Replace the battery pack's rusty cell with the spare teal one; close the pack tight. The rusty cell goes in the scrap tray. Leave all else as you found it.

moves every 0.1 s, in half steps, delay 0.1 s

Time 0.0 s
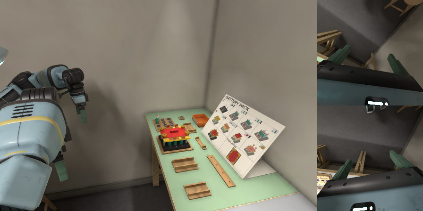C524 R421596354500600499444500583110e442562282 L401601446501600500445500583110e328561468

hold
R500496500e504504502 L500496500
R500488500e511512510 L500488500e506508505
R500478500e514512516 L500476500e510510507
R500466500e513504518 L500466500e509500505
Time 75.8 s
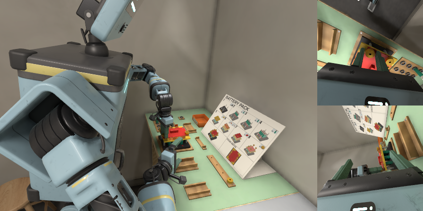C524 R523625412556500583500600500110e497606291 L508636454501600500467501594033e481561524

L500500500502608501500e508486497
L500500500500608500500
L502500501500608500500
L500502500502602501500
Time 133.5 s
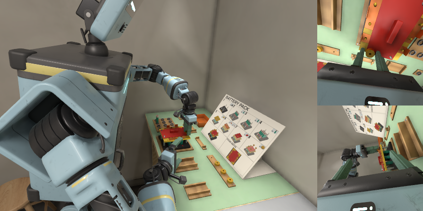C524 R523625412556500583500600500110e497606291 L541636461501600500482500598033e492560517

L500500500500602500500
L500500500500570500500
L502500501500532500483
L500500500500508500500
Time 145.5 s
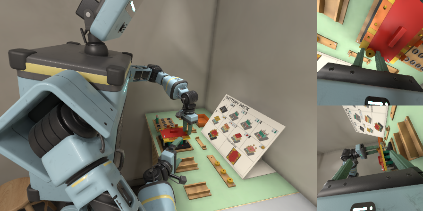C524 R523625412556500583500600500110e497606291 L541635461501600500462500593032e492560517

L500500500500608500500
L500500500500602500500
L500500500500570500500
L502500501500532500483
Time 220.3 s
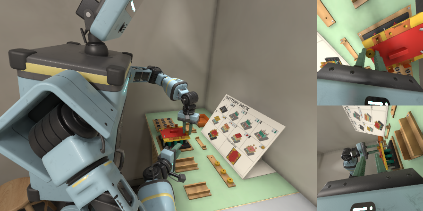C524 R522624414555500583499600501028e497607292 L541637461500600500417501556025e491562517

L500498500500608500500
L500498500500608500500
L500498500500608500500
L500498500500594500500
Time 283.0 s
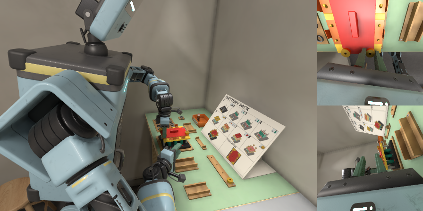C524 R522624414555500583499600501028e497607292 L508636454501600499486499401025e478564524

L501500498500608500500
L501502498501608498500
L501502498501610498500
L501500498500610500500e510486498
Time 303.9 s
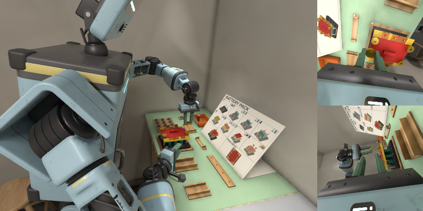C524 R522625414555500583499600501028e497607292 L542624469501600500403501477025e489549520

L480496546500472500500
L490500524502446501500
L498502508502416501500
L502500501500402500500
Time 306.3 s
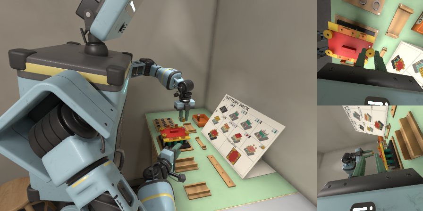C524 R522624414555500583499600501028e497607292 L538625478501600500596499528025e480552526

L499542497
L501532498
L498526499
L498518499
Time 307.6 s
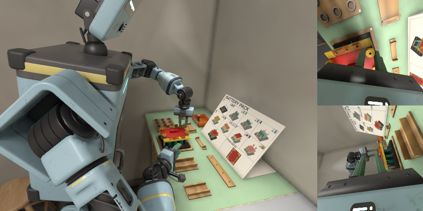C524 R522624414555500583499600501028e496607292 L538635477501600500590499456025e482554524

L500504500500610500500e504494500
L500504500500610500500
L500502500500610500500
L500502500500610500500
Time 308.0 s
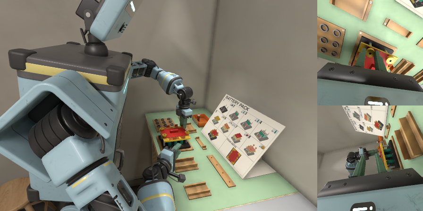C524 R522625414555500583499600501028e497607292 L538635478501600500529499404025e482553524

L500502500500612500500e504492497
L500502500500612500500
L500502500500610500500
L500502500500610500500
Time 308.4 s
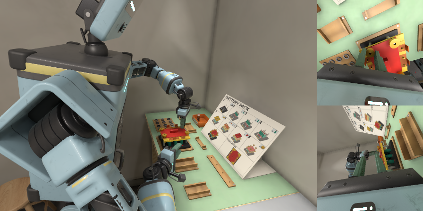C524 R522624414555500583499600501028e497607292 L538635478501600500449500414025e482552524

L500502500500610500500e505492498
L500502500500610500500
L500502500500610500500
L500502500500610500500
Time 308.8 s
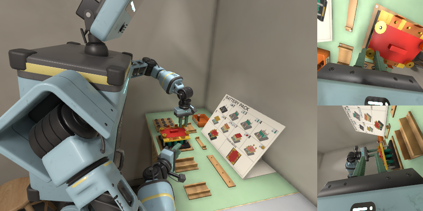C524 R522624414555500583499600501028e497607292 L538635478500600500402500480025e483551524

L500502500500610500500e504494497
L501502498500610500500
L501502498500608500500
L501502498500608500500
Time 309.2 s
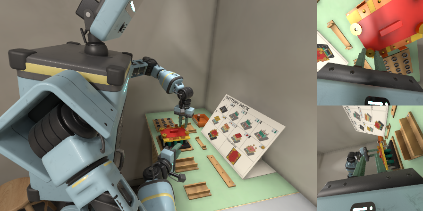C524 R522624414555500583499600501028e497607292 L538635478500600500419500558025e484550524

L501502498500610500500e504492497
L501502498500610500500
L501502498500610500500
L500502500500602500500
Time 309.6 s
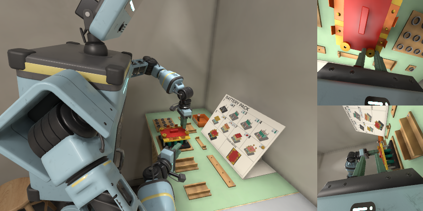C524 R522624414555500583499600501028e496607292 L538635478501600500487500599025e484549523

L500502500500564500500
L500502500500524500500
hold
hold
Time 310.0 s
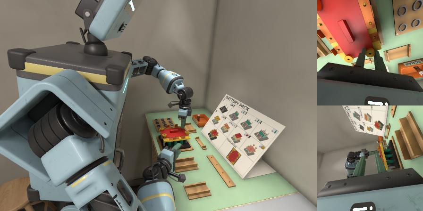C524 R522624414555500583499600501028e496607292 L538635478501600500536499593025e484549523

L500502500500452500510e502496501
L500502500500408500507
L500500500500392500500
L499498502500392500500
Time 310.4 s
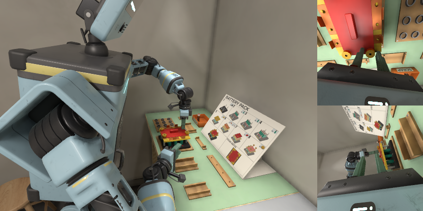C524 R522625414555500583499600501028e497607292 L538636477501600500503500600033e484549523

L499500502500392500500e497500501
L500500500501390498500
L501500498500390500500
L498502499498392499500
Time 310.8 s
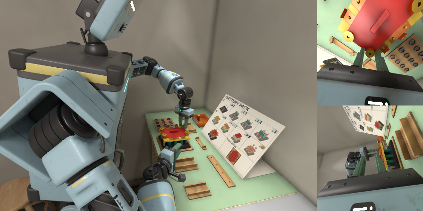C524 R522624414555500583499600501028e497607292 L538635478501600501429500571032e484550523

L500500500500392500500e496500503
L500500500500392500500
L500500500500392500500
L500500500500392500500
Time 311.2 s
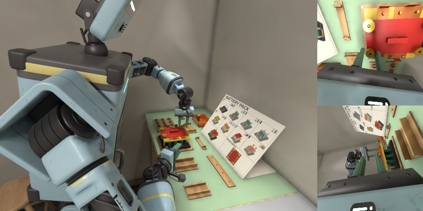C524 R522624414555500583499600501028e497607292 L538635478501600500400501497032e483551524

L500500500500392500500e499500502
L500500500500392500500
L500500500500392500500
L500500500500392500500
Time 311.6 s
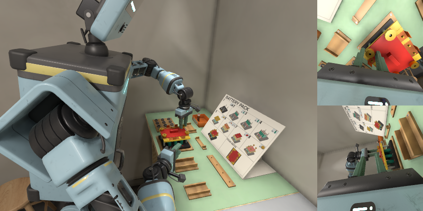C524 R522624414555500583499600501028e497607292 L538636478500600500434500425032e483552524

L500502500500392500500e497500501
L500500500500392500500
L500498500500392500500
L499502502500392500500
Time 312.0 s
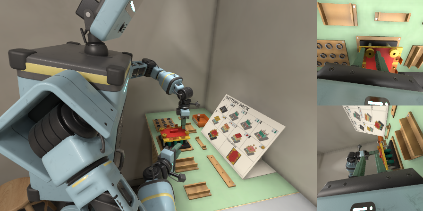C524 R522624414555500583499600501028e497607292 L538635477501600499509499400032e482553524

L500500500500392500500e500502500
L500500500500390500500
L501500498500390500500
L500502500500392500500
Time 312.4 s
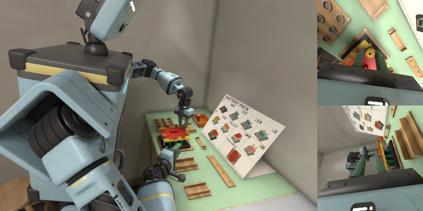C524 R522624414555500583499600501028e497607292 L538635478501600499579499439032e482554524

L500500500500392500500e500500500
L500500500500398500500
L500500500500432500500
L500502500499468502483
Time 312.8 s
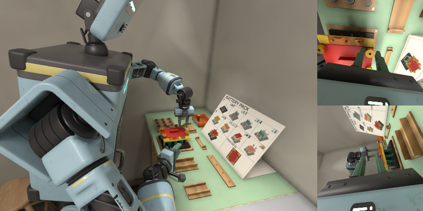C524 R522624414555500583499600501028e497607292 L538635478502600500599498514032e481555524

L500500500500492500500
L500498500500512500500
L500500500500552500500
L500500500500588500500
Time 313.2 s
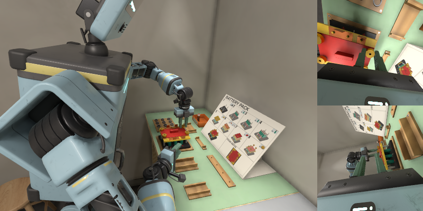C524 R522624414555500583499600501028e497607292 L538636478501600500597499524025e481555524

L500500500500606500500e503492499
L500500500500610500500
L500500500500610500500
L500500500500608500500
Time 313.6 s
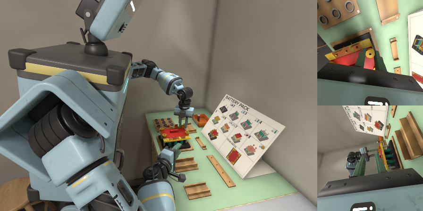C524 R522624414555500583499600501028e497607292 L538636478501600500588499453025e482554524

L500500500500608500500e503492499
L500500500500608500500
L500500500500608500500
L500500500500610500500e503494499
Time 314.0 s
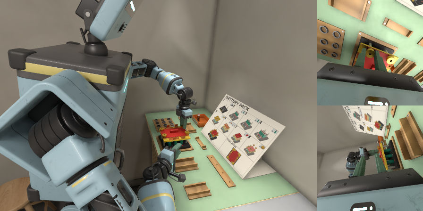C524 R522624414555500583499600501028e497607292 L538636478501600500526499403025e482553524

L500500500500610500500
L500500500500608500500
L500500500500608500500
L500500500500610500500e503492499
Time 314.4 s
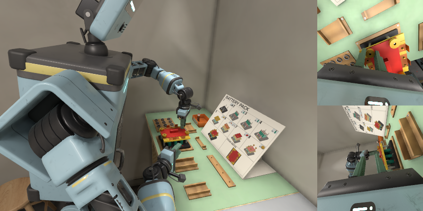C524 R522624414555500583499600501028e497607292 L538636478500600500447500415025e483552524

L500500500500610500500
L500500500500608500500
L500500500500608500500
L500500500500608500500e503492499
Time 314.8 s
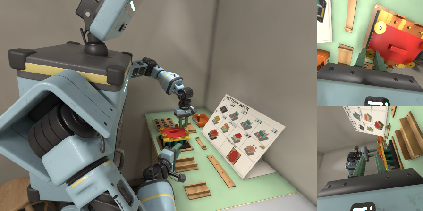C524 R522624414555500583499600501028e497607292 L538636478500600500402500481025e483552524

L500500500500610500500
L500500500500610500500
L500500500500608500500
L500500500500608500500e503492499
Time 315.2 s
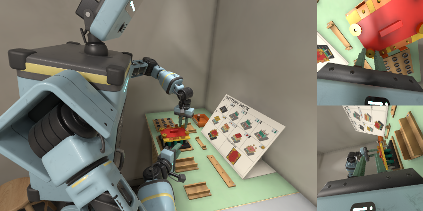C524 R522624414555500583499600501028e497607292 L538636478501600500419500559025e483551524

L500500500500610500500
L500500500500610500500
L500500500500608500500
L500500500500600500500e503492499
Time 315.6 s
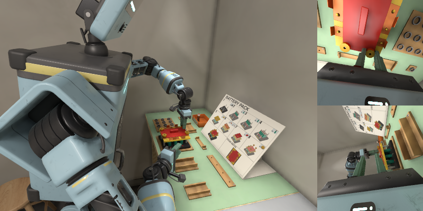C524 R522624414555500583499600501028e497607292 L538636478501600500488500599025e484550523

L500500500500562500500
L500500500500522500500
L500500500500504500500
hold
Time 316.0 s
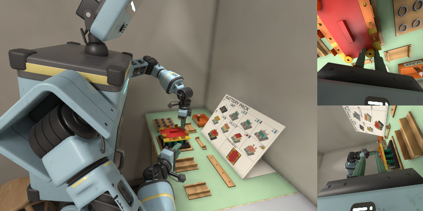C524 R522624414555500583499600501028e497607292 L538636478501600500535500594025e484549523

L500500500500492500510
L500500500500454500507
L500500500500414500500
L500500500500396500500
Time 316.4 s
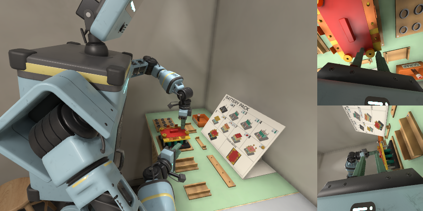C524 R522624414555500583499600501028e497607292 L538636478501600500521500598033e484549523

L500498500500392500500e500500500
L500500500500392500500
L500500500500392500500
L499500502500392500500
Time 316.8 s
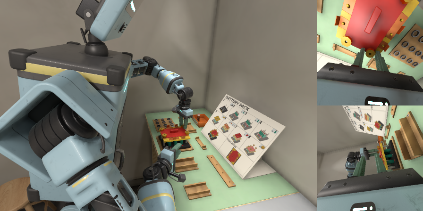C524 R522624414555500583499600501028e497607292 L538636478501600500445500584032e484550523

L500500500500392500500e497500501
L500500500500392500500
L501500498500392500500
L498502499500392500500
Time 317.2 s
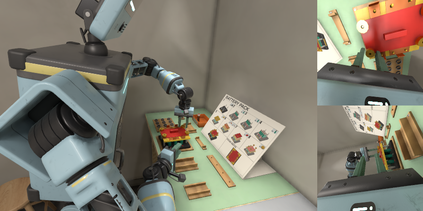C524 R522624414555500583499600501028e497607292 L538636478500600500402500517032e483551523

L500500500501392498500e499500502
L500500500501392498500
L500500500500392500500
L500498500498392499500
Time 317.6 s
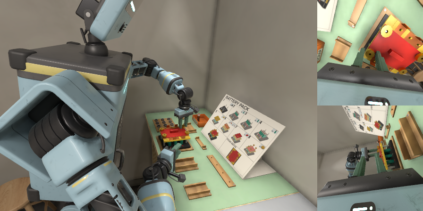C524 R522624414555500583499600501028e497607292 L538636478501600500420501440032e483552524

L500500500498392499500e497500501
L500500500500392500500
L502500501500390500500
L500502500500390500500
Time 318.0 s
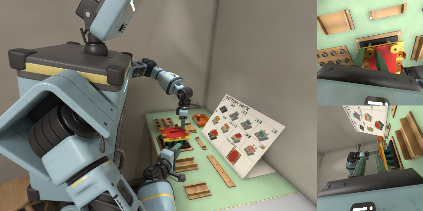C524 R522624414555500583499600501028e497607292 L538636478501600499489500401032e482552524

L500500500500392500500e500502500
L500500500500392500500
L500500500500392500500
L500500500500392500500
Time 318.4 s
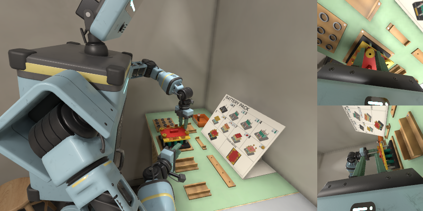C524 R522624414555500583499600501028e497607292 L538636478501600500565499424032e482554524

L500500500500392500500e500500500
L500500500500392500500
L500500500500398500500
L500500500500432500500
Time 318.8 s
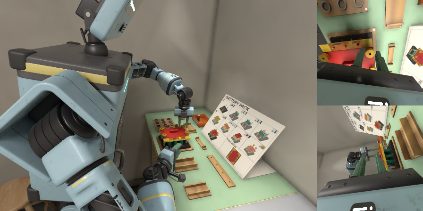C524 R522624414555500583499600501028e497607292 L538636478501600500600499495032e482554524

L500500500500468500483
L500500500500492500500
L500500500500512500500
L500500500500552500500
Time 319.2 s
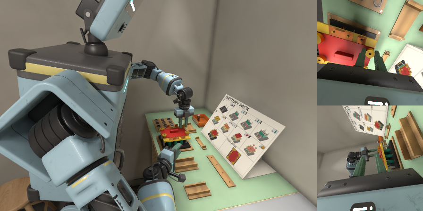C524 R522624414555500583499600501028e497607292 L538636478501600500596499527025e481555524

L500500500500588500500e503492499
L500500500500606500500
L500500500500608500500
L500500500500608500500
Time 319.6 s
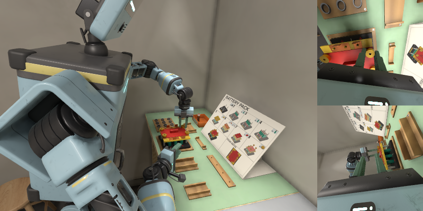C524 R522624414555500583499600501028e497607292 L538636478501600500596499472025e482554524

L500500500500608500500e505490498
L500500500500610500500
L500500500500610500500
L500500500500608500500
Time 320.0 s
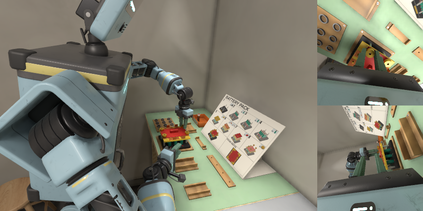C524 R522624414555500583499600501028e497607292 L538636478501600499545499411025e482553524

L500500500500608500500
L500500500500608500500e505492498
L500500500500610500500
L500500500500610500500
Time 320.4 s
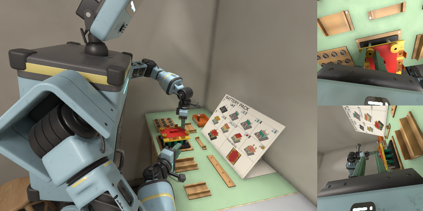C524 R522624414555500583499600501028e497607292 L538636478501600499466500406025e482552524

L500500500500608500500
L500500500501608498500e504492497
L500500500501610498500
L500500500500610500500
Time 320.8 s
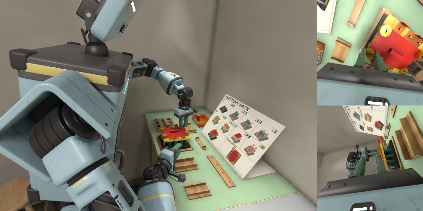C524 R522624414555500583499600501028e497607292 L538636478501600500408500461025e483552524

L500500500500608500500
L500500500500608500500e504492497
L500500500500608500500
L500500500501610498500
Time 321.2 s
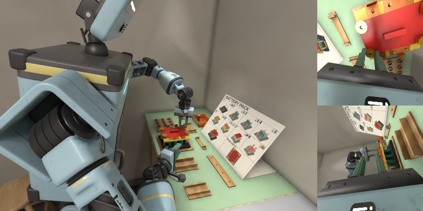C524 R522624414555500583499600501028e497607292 L538636478500600500409500541025e484551524

L500500500501610498500
L500500500500608500500e503494499
L500500500500608500500
L500500500500608500500
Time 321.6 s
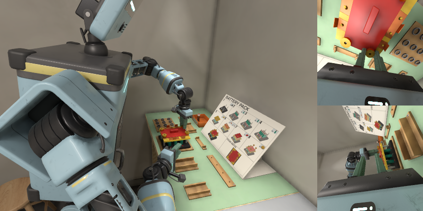C524 R522624414555500583499600501028e496607292 L538636478501600500467500595025e484550523

L500500500500602500500
L500500500500564500500e503492499
L500500500500522500500
hold
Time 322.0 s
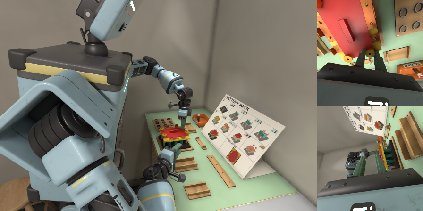C524 R522624414555500583499600501028e497607292 L538636478501600500534500594025e484549523

hold
L500500500500454500510
L500500500500410500507
L500500500500394500500
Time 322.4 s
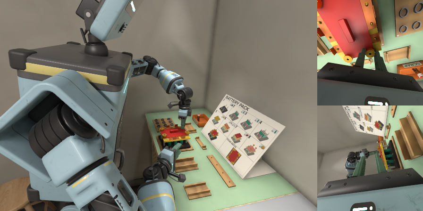C524 R522624414555500583499600501028e497607292 L538636478501600500523500597034e484549523

L500500500500392500500e500502500
L499500502500392500500
L500500500500392500500
L498500499500392500500
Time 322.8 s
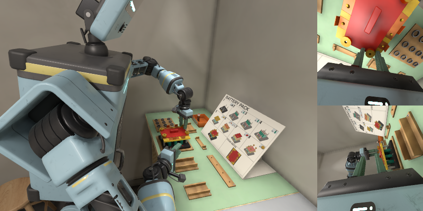C524 R522624414555500583499600501028e497607292 L538636478501600500445500584032e484550523

L500500500500392500500e500500500
L500500500500392500500
L501500498500390500500
L500500500500392500500
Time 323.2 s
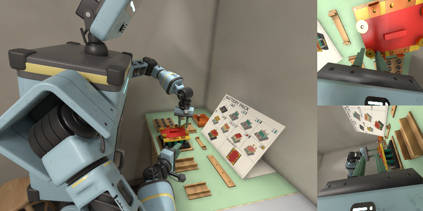C524 R522624414555500583499600501028e497607292 L538636478500600500402500518032e484551523

L500500500500392500500e497502501
L500500500500392500500
L500500500501392498500
L500502500500392500500e496502503
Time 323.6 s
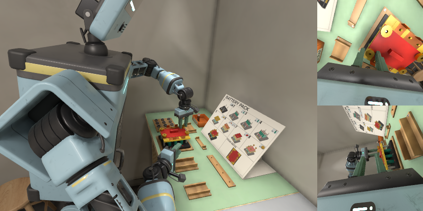C524 R522624414555500583499600501028e497607292 L538636478500600500420500440032e483552524

L500500500498392499500
L502498501500392500500
L500500500500390500500
L500500500500392500500e500500500
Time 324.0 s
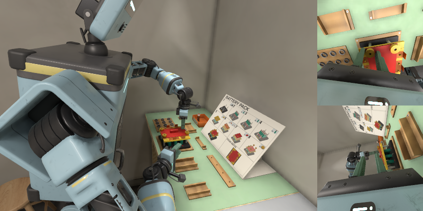C524 R522624414555500583499600501028e496607292 L538636478500600499489499401032e482553524

L498502499500392500500
L501500498500392500500
L500500500500392500500
L501500503500392500500e500502500
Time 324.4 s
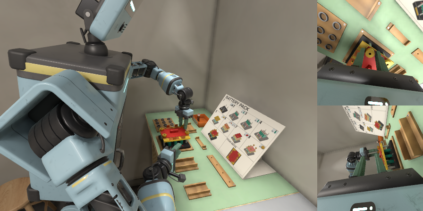C524 R522624414555500583499600501028e497607292 L538636477501600499565499424032e482554524

L499500502500392500500
L500500500500392500500
L500500500500398500500
L500500500500432500500
